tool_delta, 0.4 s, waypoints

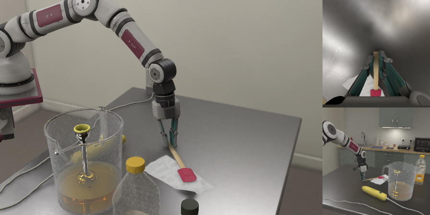R 35 660 1130, 11 99 -10, 96 -8 28, 13. Camera 1569, 0 43 90, 100 -1 0

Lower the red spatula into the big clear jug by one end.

R445507389484511544487
